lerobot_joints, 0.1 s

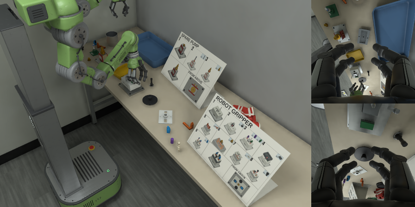R joints -20 -14 46 79 96 156 113, 437 -140 109, 0 -28 -96, 97 22 -7, 33, tips 18 -24 146, 18 25 147, -18 22 147, -18 -23 147. L joints 10 22 75 22 105 165 -100, 586 288 321, 0 0 -100, 97 -26 0, 40, tips 18 28 146, 18 -28 146, -18 -28 146, -18 28 147. Torso joints 796. Base. Camera -256 -1252 1124, 43 60 -68, 81 -59 -1
{"right_j1.pos": -19.9, "right_j2.pos": -13.7, "right_j3.pos": 45.8, "right_j4.pos": 78.8, "right_j5.pos": 96.2, "right_j6.pos": 155.7, "right_j7.pos": 113.3, "right_grip.pos": 26, "right_thumb_x.pos": 18.4, "right_thumb_y.pos": -23.9, "right_thumb_z.pos": 146.3, "right_index_x.pos": 18.4, "right_index_y.pos": 24.8, "right_index_z.pos": 146.6, "right_middle_x.pos": -18.4, "right_middle_y.pos": 22.1, "right_middle_z.pos": 146.9, "right_ring_x.pos": -18.4, "right_ring_y.pos": -22.6, "right_ring_z.pos": 146.7, "left_j1.pos": 10.1, "left_j2.pos": 21.6, "left_j3.pos": 74.8, "left_j4.pos": 21.9, "left_j5.pos": 105.1, "left_j6.pos": 164.7, "left_j7.pos": -100.2, "left_grip.pos": 31, "left_thumb_x.pos": 18.4, "left_thumb_y.pos": 27.9, "left_thumb_z.pos": 146.4, "left_index_x.pos": 18.4, "left_index_y.pos": -27.7, "left_index_z.pos": 146.2, "left_middle_x.pos": -18.4, "left_middle_y.pos": -27.7, "left_middle_z.pos": 146.2, "left_ring_x.pos": -18.4, "left_ring_y.pos": 27.9, "left_ring_z.pos": 146.7, "t1.pos": 796.4, "forward.pos": 0.0, "left.pos": 0.0, "turn_left.pos": 0.0}

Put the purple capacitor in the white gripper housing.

{"right_j1.pos": -14.7, "right_j2.pos": -15.1, "right_j3.pos": 46.8, "right_j4.pos": 79.4, "right_j5.pos": 100.5, "right_j6.pos": 151.8, "right_j7.pos": 102.6, "right_grip.pos": 23, "right_thumb_x.pos": 18.4, "right_thumb_y.pos": -22.8, "right_thumb_z.pos": 146.3, "right_index_x.pos": 18.4, "right_index_y.pos": 22.8, "right_index_z.pos": 146.7, "right_middle_x.pos": -18.4, "right_middle_y.pos": 23.2, "right_middle_z.pos": 146.8, "right_ring_x.pos": -18.4, "right_ring_y.pos": -23.2, "right_ring_z.pos": 146.1, "left_j1.pos": 10.1, "left_j2.pos": 21.7, "left_j3.pos": 74.7, "left_j4.pos": 21.9, "left_j5.pos": 105.1, "left_j6.pos": 164.6, "left_j7.pos": -100.2, "left_grip.pos": 31, "left_thumb_x.pos": 18.4, "left_thumb_y.pos": 27.0, "left_thumb_z.pos": 145.8, "left_index_x.pos": 18.4, "left_index_y.pos": -27.8, "left_index_z.pos": 146.2, "left_middle_x.pos": -18.4, "left_middle_y.pos": -27.8, "left_middle_z.pos": 146.2, "left_ring_x.pos": -18.4, "left_ring_y.pos": 27.9, "left_ring_z.pos": 146.2, "t1.pos": 796.4, "forward.pos": 0.1, "left.pos": 0.0, "turn_left.pos": 0.0}
